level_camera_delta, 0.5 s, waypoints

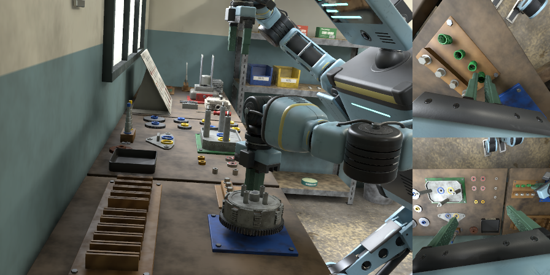R 101 72 1440, 0 100 0, 27 0 -96, 110. L 148 401 1103, 0 100 1, 62 1 -78, 15. Base. Camera 434, 2 24 97, 100 -8 0

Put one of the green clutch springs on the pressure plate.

L499467494500513500485 B500500500
